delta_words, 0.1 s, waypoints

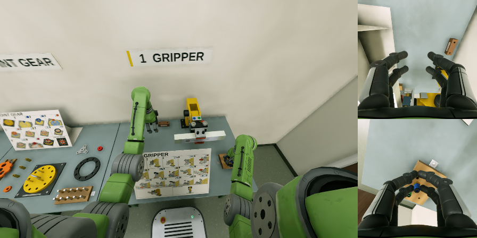R 335 785 303, 0 100 0, -58 0 82, 0, tips 19 -5 146, 18 7 146, -18 12 146, -18 -15 147. L -156 597 454, 6 100 4, -14 -3 99, 40, tips 18 28 147, 18 -28 147, -18 -28 147, -18 28 146. Base. Camera 1609, 0 76 66, 100 0 0

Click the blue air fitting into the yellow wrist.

R up 4 away 1 tipaway 0 open 1t500503499i500496498m500494498r500505498 L right 0 tipaway 0 open 1t500500500i500500500m500500500r500500500 B500500500
